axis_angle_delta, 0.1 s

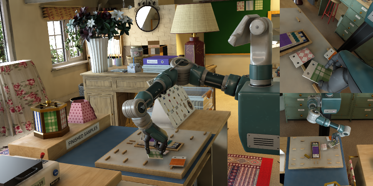R 448 33 74, 24 -13 -96, -87 -47 -16, 23, tips 16 21 125, 15 73 125, 6 44 64, -9 41 57, -21 41 52. Camera -43 1227 597, 40 -89 -21, -91 -40 -6

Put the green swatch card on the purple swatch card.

position: 1.3 -3.5 2.3; rotation: -0.12 0.12 0.99 12.1; gripper: 0.8; thumb: 0.0 1.0 -0.2; index: 0.1 -1.0 -0.2; middle: 0.0 0.1 -0.1; ring: -0.1 0.1 -0.1; little: 0.0 0.0 0.0
